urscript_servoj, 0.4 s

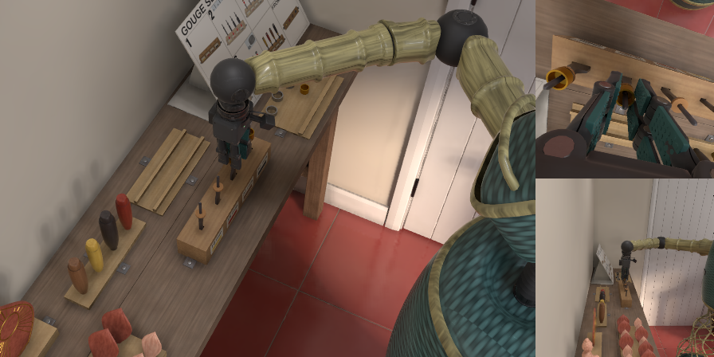R joints 83 34 95 104 85 93 -132, 721 -47 138, 0 0 -100, -37 93 0, 19. Torso joints 635. Base. Camera -61 630 1497, 41 -41 -81, -68 -74 3
servoj([1.4517, 0.5948, 1.6581, 1.8148, 1.4772, 1.6163, -2.3048])
rq_move(211)
set_torso([0.635])
set_base([0.000, 0.000, 0.0000])

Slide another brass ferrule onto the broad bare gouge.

servoj([1.4515, 0.5950, 1.6576, 1.8167, 1.4769, 1.6156, -2.3031])
rq_move(186)
set_base([0.000, 0.000, -0.0001])
